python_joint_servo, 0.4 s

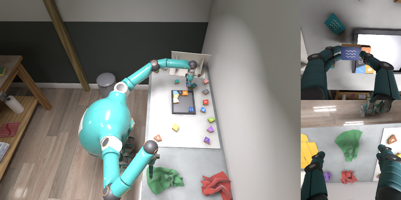R joints 155 106 -88 118 126 -115 -39, 333 -341 260, 0 0 -100, 0 100 0, 126, tips 0 -75 146, 12 74 147, -12 74 147. L joints 120 70 -93 52 -73 92 -85, 628 422 94, -1 0 -100, -3 -100 0, 42, tips 0 29 145, 12 -30 146, -12 -29 146. Torso joints 390. Base. Camera 368 -735 1412, -4 60 -80, 100 4 -2
right.servo_j([2.710, 1.849, -1.541, 2.058, 2.204, -2.002, -0.687])
right.gripper.move(0.126)
right.move_thumb(0.000, -0.075, 0.146)
right.move_index(0.012, 0.074, 0.147)
right.move_middle(-0.012, 0.074, 0.147)
left.servo_j([2.099, 1.221, -1.621, 0.900, -1.271, 1.607, -1.479])
left.gripper.move(0.042)
left.move_thumb(0.000, 0.029, 0.145)
left.move_index(0.012, -0.030, 0.146)
left.move_middle(-0.012, -0.029, 0.146)
torso.move(0.390)
base.move(0.000, 0.000, 0.000)

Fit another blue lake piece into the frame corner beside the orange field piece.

left.servo_j([2.080, 1.126, -1.609, 0.897, -1.275, 1.575, -1.384])
left.gripper.move(0.027)
left.move_thumb(0.000, 0.010, 0.139)
left.move_index(0.012, -0.014, 0.142)
left.move_middle(-0.012, -0.014, 0.142)
